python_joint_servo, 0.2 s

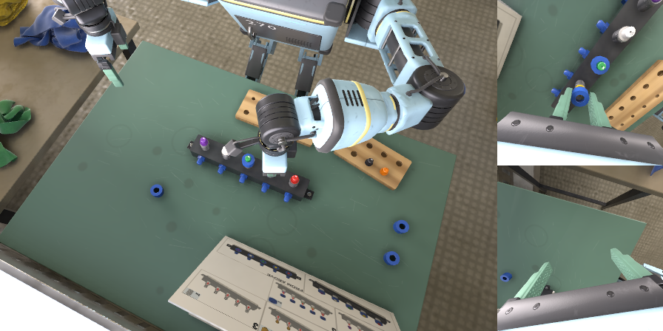R joints 156 68 -98 117 -69 103 -60, 420 -335 991, 0 0 -100, -93 -37 0, 110. L joints 137 26 -89 88 102 -98 -10, 550 113 948, 0 1 -100, -95 -30 0, 30. Torso joints 303. Base. Camera 819 156 1628, -34 -13 -93, -32 95 -1
right.servo_j([2.730, 1.180, -1.718, 2.045, -1.199, 1.805, -1.051])
right.gripper.move(0.110)
left.servo_j([2.396, 0.446, -1.554, 1.531, 1.776, -1.705, -0.167])
left.gripper.move(0.030)
torso.move(0.303)
base.move(0.000, 0.000, 0.000)

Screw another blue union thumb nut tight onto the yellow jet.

left.servo_j([2.374, 0.452, -1.560, 1.543, 1.756, -1.687, -0.164])
left.gripper.move(0.021)
